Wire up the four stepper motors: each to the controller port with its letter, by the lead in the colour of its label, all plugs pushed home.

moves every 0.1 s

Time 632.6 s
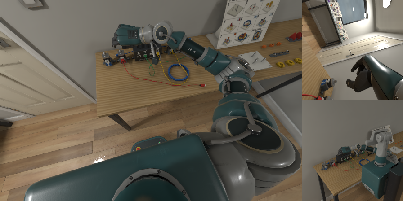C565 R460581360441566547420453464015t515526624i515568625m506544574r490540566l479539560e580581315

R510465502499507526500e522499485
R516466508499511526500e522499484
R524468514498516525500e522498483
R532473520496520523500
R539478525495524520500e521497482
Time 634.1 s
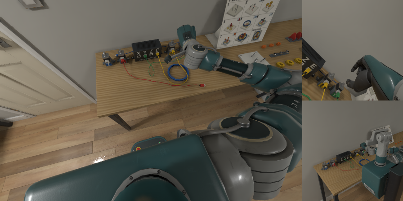C565 R540590380518572567478436574015t515526624i515568625m506544574r490540566l479539560e610567289

R558539465475523484500
R553533461476520484500
R547527458477518485500
R541521457478515485500
R535516459479513487500
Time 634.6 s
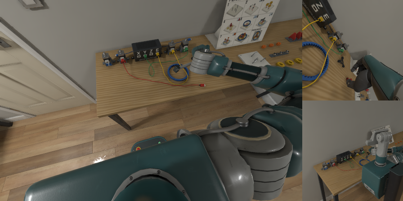C565 R565605361551581528492472596015t515526624i515568625m506544574r490540566l479539560e614560283

R529512463482511488500
R523508468485509490500
R517504474487506492500
R511502481491504495500
R506500487494503497500
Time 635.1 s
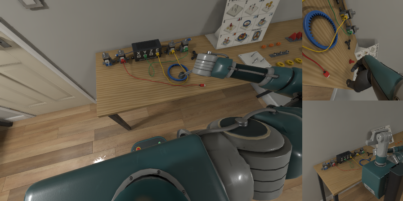C565 R577609345566575500503498600015t515526624i515568625m506544574r490540566l479539560e616557280

hold
R500499498
hold
hold
R502497500
R504499501
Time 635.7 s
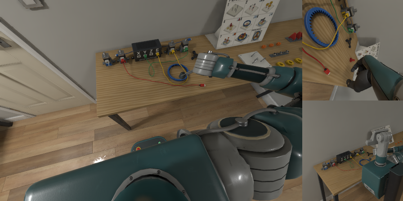C565 R579608344566575497504500600015t515526624i515568625m506544574r490540566l479539560e616556279

R504513501500500499500
R501531500
R499542499
R500542498501501499500
R500534498
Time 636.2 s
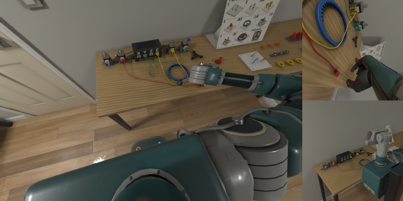C565 R579625344567574497505500600015t515526624i515568625m506544574r490540566l479539560e615562281

R499523499
R499511499
hold
hold
hold
R498506498500499501500
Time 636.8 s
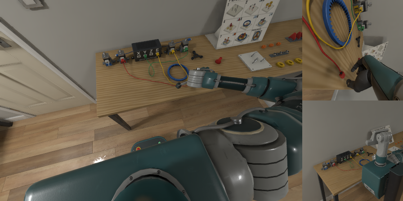C565 R579630344567574497505500600015t515526624i515568625m506544574r490540566l479539560e614565282

R497514497
R497517496
R498515497499500500500
R499512498
R499509499
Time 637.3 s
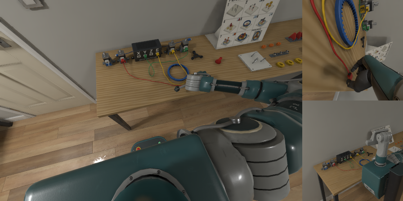C565 R579637344567574496504501600015t515526624i515567625m506544574r490540566l479539560e613568283

R499505499
hold
R500503499
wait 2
R501500498t500505500i500496500
R502497498
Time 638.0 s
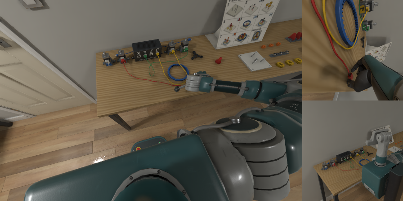C565 R579637344567574497504500600012t515528624i515566625m506544574r490540566l479539560e613568283

R503498499t500505500
Rt500504500i500495500
Rt500504500i500496500
Rt500504500i500496500
Rt500501500i500499500
Rt501506498i501493498m500500499r500500499l500500499
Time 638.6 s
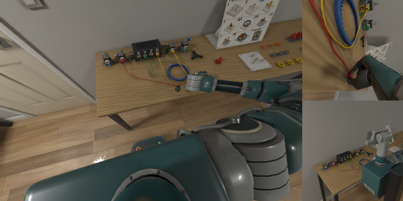C565 R579637344567574496504501600005t515533625i515562626m506544574r490540566l479539560e613567282

Rt501512496i502488496m500500497r500500497l501500497
Rt501515495i502485495
Rm500500497r500500497l501501497
Rm500500497r500500497l501500497
Rm500500497l500500498
